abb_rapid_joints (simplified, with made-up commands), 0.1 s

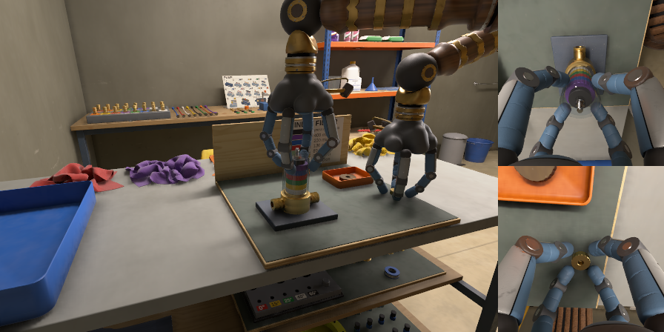R joints 51 86 -116 115 74 -69 -147, 572 -232 32, 0 0 -100, -82 -57 0, 38, tips 0 -29 179, 29 0 179, 0 28 179, -29 0 179. L joints -69 77 92 103 -77 -91 -5, 644 44 139, 0 0 -100, -87 -49 0, 53, tips 0 35 179, 36 0 179, 0 -37 178, -36 0 179. Torso joints 403. Camera 202 439 331, 80 -50 -33, -53 -85 -2
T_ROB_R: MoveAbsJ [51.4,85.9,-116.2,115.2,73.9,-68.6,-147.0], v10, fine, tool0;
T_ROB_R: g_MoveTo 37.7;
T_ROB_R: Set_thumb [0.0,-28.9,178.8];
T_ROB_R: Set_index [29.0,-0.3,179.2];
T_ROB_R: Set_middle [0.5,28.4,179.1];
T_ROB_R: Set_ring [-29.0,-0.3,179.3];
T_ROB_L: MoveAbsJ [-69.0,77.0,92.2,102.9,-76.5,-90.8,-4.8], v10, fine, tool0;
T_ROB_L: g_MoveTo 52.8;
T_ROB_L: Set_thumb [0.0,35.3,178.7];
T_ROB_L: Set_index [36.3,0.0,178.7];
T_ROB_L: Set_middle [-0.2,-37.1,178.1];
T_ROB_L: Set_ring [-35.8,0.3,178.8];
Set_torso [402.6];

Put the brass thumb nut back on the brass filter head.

T_ROB_R: MoveAbsJ [51.7,85.8,-116.2,115.4,73.7,-68.3,-147.1], v20, fine, tool0;
T_ROB_R: g_MoveTo 15.3;
T_ROB_R: Set_thumb [0.0,-16.5,178.8];
T_ROB_R: Set_index [16.2,-0.3,178.7];
T_ROB_R: Set_middle [0.5,16.6,178.7];
T_ROB_R: Set_ring [-16.2,-0.3,178.8];
T_ROB_L: MoveAbsJ [-69.3,76.9,92.1,103.0,-76.6,-90.6,-4.5], v20, fine, tool0;
T_ROB_L: g_MoveTo 54.0;
T_ROB_L: Set_thumb [0.0,36.3,178.7];
T_ROB_L: Set_index [37.4,0.0,178.7];
T_ROB_L: Set_middle [-0.2,-38.1,178.1];
T_ROB_L: Set_ring [-36.9,0.3,178.9];
